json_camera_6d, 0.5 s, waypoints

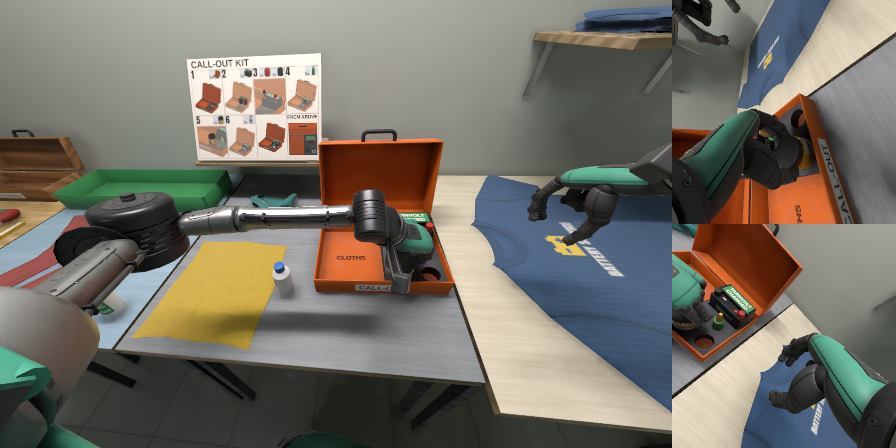R 381 2 391, 4 74 67, -15 -65 74, 47, tips 15 16 124, 24 77 125, 7 78 125, -10 41 66, -21 39 59. L 154 83 508, -1 52 86, -98 18 -12, 44, tips 15 -16 124, 24 -76 125, 7 -74 125, -10 -43 56, -22 -42 51. Base. Head 16 33. Camera 1277, -4 -75 -66
{"right": {"position": [0.381, 0.002, 0.391], "rotation": [-0.988, 0.130, -0.081, -0.147, -0.655, 0.742], "gripper": 0.047, "thumb": [0.015, 0.016, 0.124], "index": [0.024, 0.077, 0.125], "middle": [0.007, 0.078, 0.125], "ring": [-0.010, 0.041, 0.066], "little": [-0.021, 0.039, 0.059]}, "left": {"position": [0.154, 0.083, 0.508], "rotation": [0.212, 0.838, -0.503, -0.977, 0.175, -0.120], "gripper": 0.044, "thumb": [0.015, -0.016, 0.124], "index": [0.024, -0.076, 0.125], "middle": [0.007, -0.074, 0.125], "ring": [-0.010, -0.043, 0.056], "little": [-0.022, -0.042, 0.051]}, "base": [0.000, 0.000, 0.000], "head": [0.286, 0.579]}

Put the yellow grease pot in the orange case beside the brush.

{"right": {"position": [0.382, 0.003, 0.392], "rotation": [-0.988, 0.130, -0.081, -0.147, -0.654, 0.742], "gripper": 0.046, "thumb": [0.015, 0.016, 0.124], "index": [0.024, 0.077, 0.125], "middle": [0.007, 0.078, 0.125], "ring": [-0.010, 0.040, 0.066], "little": [-0.021, 0.039, 0.059]}, "left": {"position": [0.155, 0.094, 0.520], "rotation": [0.211, 0.825, -0.525, -0.977, 0.171, -0.124], "gripper": 0.029, "thumb": [0.016, -0.038, 0.120], "index": [0.023, -0.064, 0.123], "middle": [0.007, -0.064, 0.123], "ring": [-0.010, -0.043, 0.056], "little": [-0.021, -0.042, 0.051]}, "base": [0.000, 0.000, 0.000], "head": [0.285, 0.579]}
